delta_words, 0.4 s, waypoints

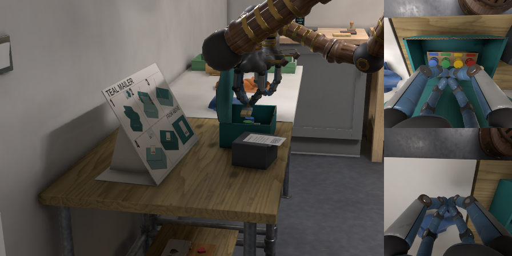R 290 506 2131, 0 100 0, -83 0 -56, 6, tips 0 -14 178, 12 -1 178, 1 12 178, -11 -2 178. L 189 469 1848, -5 100 7, 52 8 -85, 12, tips 0 17 176, 15 3 176, -2 -15 176, -14 -3 176. Base. Camera 600, 0 29 96, 100 2 0

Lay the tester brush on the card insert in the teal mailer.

R up 1 near 1 tipaway 0 close 6t500502499i497500499m502497498r502500499 L left 3 down 6 away 4 tipaway 1 tipleft 1 close 12t500495497i491496495m502508495r509503495 B500500500
